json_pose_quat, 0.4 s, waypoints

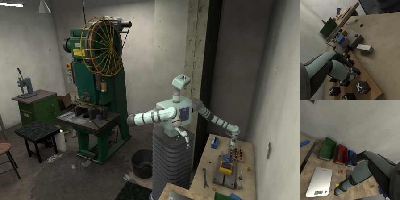R 431 -317 1374, 1 0 -100, 100 0 1, 81, tips 13 -10 103, 18 89 104, 3 90 105. L 293 504 908, 0 0 -100, -56 83 0, 6, tips 13 -26 105, 13 -52 106, 5 -36 62. Base. Camera 1184 -1066 2083, -78 51 -37, 55 83 0
{"right": {"position": [0.431, -0.317, 1.374], "rotation": [0.002, 0.708, 0.706, 0.002], "gripper": 0.081, "thumb": [0.013, -0.010, 0.103], "index": [0.018, 0.089, 0.104], "middle": [0.003, 0.090, 0.105]}, "left": {"position": [0.293, 0.504, 0.908], "rotation": [0.002, -0.294, 0.956, 0.001], "gripper": 0.006, "thumb": [0.013, -0.026, 0.105], "index": [0.013, -0.052, 0.106], "middle": [0.005, -0.036, 0.062]}, "base": [0.000, 0.000, 0.000]}

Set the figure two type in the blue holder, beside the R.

{"left": {"position": [0.293, 0.504, 0.918], "gripper": 0.000, "thumb": [0.014, -0.037, 0.101], "index": [0.015, -0.039, 0.102], "middle": [0.005, -0.036, 0.059]}}
